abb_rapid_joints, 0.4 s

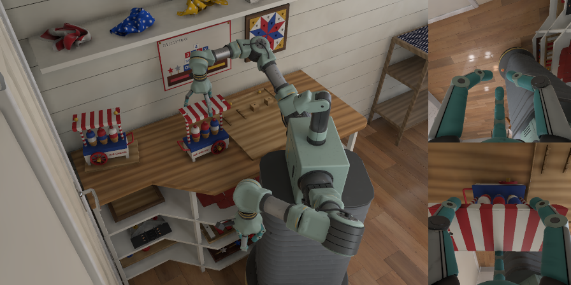R joints -33 128 40 92 -94 109 -8, 455 -398 285, -1 0 -100, -100 4 1, 136, tips 0 -80 146, 62 30 149, -68 38 147. L joints -3 127 20 128 -80 95 -33, 304 336 278, 0 0 -100, 69 -73 0, 30, tips 0 23 147, 20 -11 146, -20 -12 147. Torso joints 321. Base. Camera 374 1053 1395, 2 -73 -68, -100 1 -4
T_ROB_R: MoveAbsJ [-33.4,127.6,40.3,92.3,-94.0,108.8,-7.5], vmax, fine, tool0;
T_ROB_R: g_MoveTo 135.6;
T_ROB_R: Set_thumb [0.0,-80.1,146.2];
T_ROB_R: Set_index [62.1,30.0,149.3];
T_ROB_R: Set_middle [-68.5,38.0,147.0];
T_ROB_L: MoveAbsJ [-2.5,126.7,19.8,128.3,-80.1,94.6,-33.1], vmax, fine, tool0;
T_ROB_L: g_MoveTo 30.0;
T_ROB_L: Set_thumb [0.0,22.8,146.7];
T_ROB_L: Set_index [19.9,-11.0,146.5];
T_ROB_L: Set_middle [-20.2,-11.9,146.9];
Set_torso [320.7];
Set_base [0.0,0.0,0.0];

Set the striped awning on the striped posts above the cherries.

T_ROB_R: MoveAbsJ [-34.9,126.6,39.6,91.6,-94.5,106.8,-8.1], vmax, fine, tool0;
T_ROB_R: g_MoveTo 121.2;
T_ROB_R: Set_thumb [0.0,-76.0,147.5];
T_ROB_R: Set_index [50.6,29.7,151.1];
T_ROB_R: Set_middle [-51.4,29.1,151.3];
T_ROB_L: g_MoveTo 30.2;
T_ROB_L: Set_thumb [0.0,22.6,146.8];
T_ROB_L: Set_index [19.5,-10.9,146.5];
T_ROB_L: Set_middle [-19.5,-11.8,146.9];
